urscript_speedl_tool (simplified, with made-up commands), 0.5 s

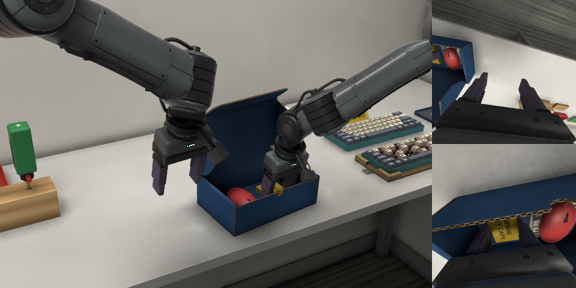R 154 700 1085, -13 97 20, -83 0 -56, 54. L -66 536 865, -13 97 21, -84 0 -54, 68. Base. Camera 1518, 1 47 88, 100 -1 0

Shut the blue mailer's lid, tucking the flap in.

right: speedl(in_tool([-0.003, 0.000, -0.025, 0.00, 0.00, 0.00]), a=5)
right: rq_move(71)
left: speedl(in_tool([-0.029, -0.009, -0.011, -0.03, 0.04, -0.20]), a=5)
left: rq_move(80)
set_base([0.000, 0.000, 0.000])
